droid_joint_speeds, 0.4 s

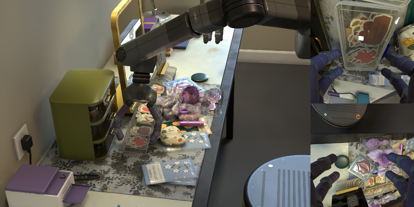R joints 96 58 -84 140 104 -76 -9, 438 -26 203, -1 33 -95, -2 95 33, 108, tips 22 -64 176, 22 64 176, -22 64 176, -22 -64 176. L joints -55 135 26 85 -87 68 -139, 632 457 45, 2 45 -89, -98 -16 -11, 91, tips 22 56 176, 22 -55 176, -22 -54 176, -22 54 176. Torso joints 532. Camera 209 1842 991, 22 -84 -50, -97 -22 -5

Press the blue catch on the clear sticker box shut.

[0.00, 0.00, 0.00, 0.00, 0.00, 0.00, 0.00, 0.29, 0.000, 0.000, 0.000, 0.000, 0.000, 0.000, 0.000, 0.000, 0.000, 0.000, 0.000, 0.000, 0.38, -0.15, -0.09, 0.25, -0.01, 0.19, -0.05, 0.40, 0.000, 0.000, 0.000, 0.000, 0.000, 0.000, 0.000, 0.000, 0.000, 0.000, 0.000, 0.000, 0.000]
